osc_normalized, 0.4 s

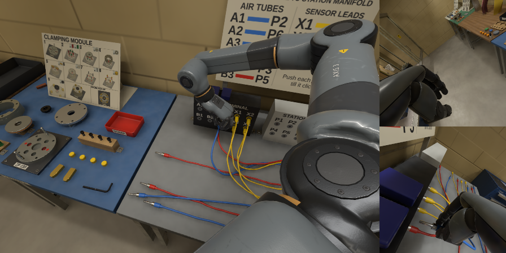R 428 -404 114, 5 -7 -100, -88 -47 -1, 6, tips 14 34 124, 24 56 126, 6 58 125, -14 43 56. L 246 523 510, 0 1 -100, -68 -73 -1, 22, tips 16 -28 124, 25 -66 124, 6 -66 124, -13 -40 66. Base. Head -35 48. Camera 115 -45 611, 55 -38 -74, -57 -82 0

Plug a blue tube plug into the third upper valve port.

[0.068, -0.081, 0.003, 0.004, 0.000, -0.048, 1.00, -0.003, 0.001, 0.000, 0.006, 0.001, 0.000, 0.000, -0.001, 0.000, 0.000, 0.000, 0.000, 0.000, 0.000, 0.000, 0.000, 0.000, 0.000, 0.54, 0.000, 0.000, 0.000, 0.000, 0.000, 0.000, 0.000, 0.000, 0.000, 0.000, 0.000, 0.000, 0.000, 0.000, 0.000, 0.000, 0.000]
